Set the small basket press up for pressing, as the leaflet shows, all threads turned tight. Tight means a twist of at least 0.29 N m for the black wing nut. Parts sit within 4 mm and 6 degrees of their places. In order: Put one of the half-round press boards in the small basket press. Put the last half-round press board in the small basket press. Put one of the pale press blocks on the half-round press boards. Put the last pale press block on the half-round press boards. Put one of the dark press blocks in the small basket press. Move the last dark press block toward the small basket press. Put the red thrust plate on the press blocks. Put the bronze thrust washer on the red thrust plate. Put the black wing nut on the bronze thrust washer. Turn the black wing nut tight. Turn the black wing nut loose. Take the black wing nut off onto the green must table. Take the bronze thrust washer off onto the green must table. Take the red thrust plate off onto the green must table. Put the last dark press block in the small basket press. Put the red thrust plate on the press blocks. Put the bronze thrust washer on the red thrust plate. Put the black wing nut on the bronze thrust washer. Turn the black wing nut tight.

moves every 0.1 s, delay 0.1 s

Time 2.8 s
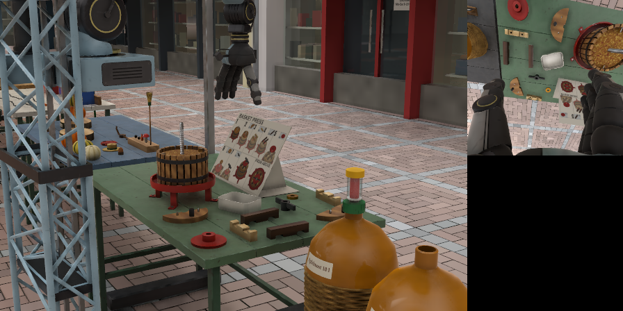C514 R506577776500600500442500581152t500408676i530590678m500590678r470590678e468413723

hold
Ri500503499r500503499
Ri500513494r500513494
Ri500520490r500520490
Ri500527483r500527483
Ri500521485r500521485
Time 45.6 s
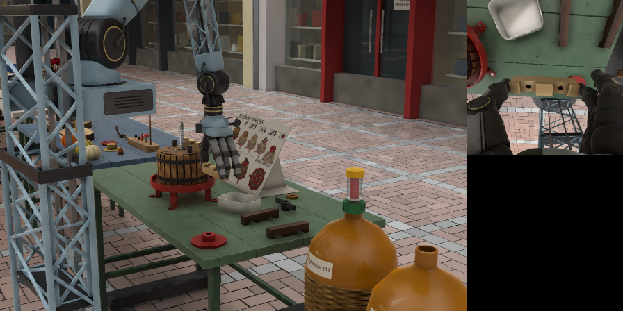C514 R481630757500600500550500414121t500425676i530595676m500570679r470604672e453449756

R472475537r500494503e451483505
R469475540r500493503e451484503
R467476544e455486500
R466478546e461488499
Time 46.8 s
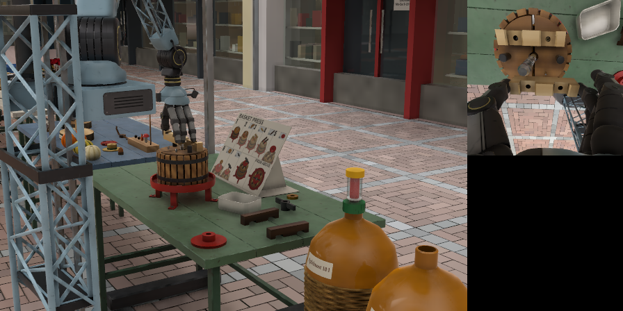C514 R444618816500600499550500414121t500425676i530595676m500570679r470595676e405452769

R496510513e500511508
R499504504e502504502
Re502500500
hold
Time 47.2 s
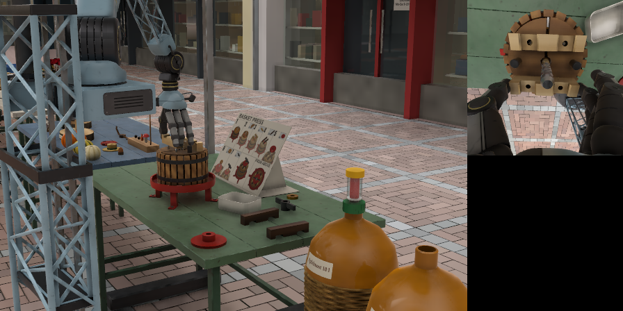C514 R443621820500600500550500414121t500425676i530595676m500570679r470595676e404455771

hold
R500502500500499500500
R501506499500498500500
R501509499500498500500
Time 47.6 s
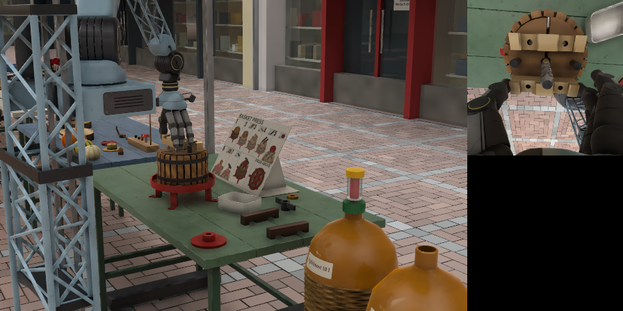C514 R442621820500600500551500414121t500425676i530595676m500570679r470595676e404455771

R500509500
R500508500
R500508499
R500505499
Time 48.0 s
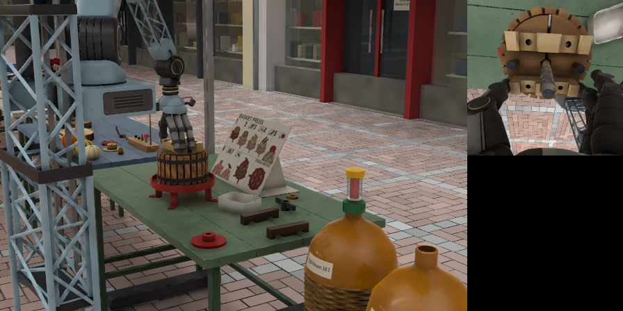C514 R443626820500600500552500415121t500425676i530595676m500570679r470595676e406458773

R500502500
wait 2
Rt500519502m500470501
Rt500505501m500491501
Rt500499500m500501500
hold
